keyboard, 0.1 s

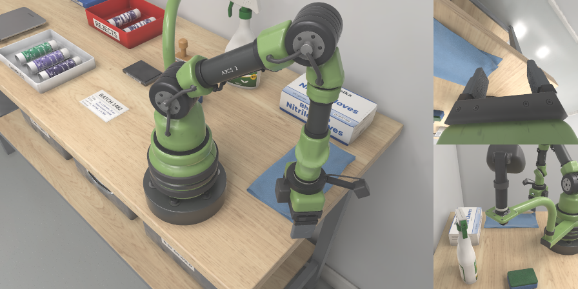R 158 641 457, 0 100 0, 6 0 -100, 75. Camera 1590, 0 70 71, 100 0 0

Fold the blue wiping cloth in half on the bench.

> r11 w3 q4 z19
